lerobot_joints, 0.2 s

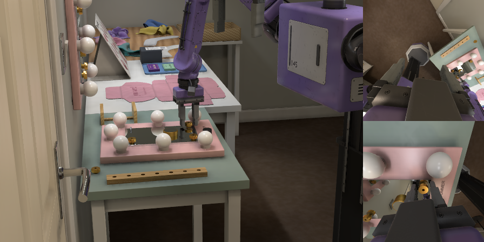R joints 140 12 -25 129 39 -15 35, 332 -395 49, 0 0 -100, -100 4 0, 35. L joints 154 40 59 99 94 123 -146, 420 180 453, 0 0 -100, 46 -89 0, 94. Torso joints 766. Base. Camera 968 1364 662, -31 -90 -31, -94 33 -2
{"right_j1.pos": 140.1, "right_j2.pos": 12.1, "right_j3.pos": -25.0, "right_j4.pos": 128.9, "right_j5.pos": 39.0, "right_j6.pos": -14.6, "right_j7.pos": 34.6, "right_grip.pos": 37, "left_j1.pos": 153.8, "left_j2.pos": 40.0, "left_j3.pos": 58.7, "left_j4.pos": 98.6, "left_j5.pos": 94.3, "left_j6.pos": 122.7, "left_j7.pos": -146.1, "left_grip.pos": 100, "t1.pos": 765.6, "forward.pos": 0.0, "left.pos": 0.0, "turn_left.pos": 0.0}

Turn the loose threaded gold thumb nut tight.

{"right_j1.pos": 141.7, "right_j2.pos": 15.6, "right_j3.pos": -24.0, "right_j4.pos": 128.6, "right_j5.pos": 21.0, "right_j6.pos": -12.9, "right_j7.pos": 11.9, "right_grip.pos": 37, "left_j1.pos": 153.8, "left_j2.pos": 40.0, "left_j3.pos": 58.7, "left_j4.pos": 98.6, "left_j5.pos": 94.3, "left_j6.pos": 122.7, "left_j7.pos": -146.1, "left_grip.pos": 100, "t1.pos": 765.6, "forward.pos": 0.0, "left.pos": 0.0, "turn_left.pos": 0.0}
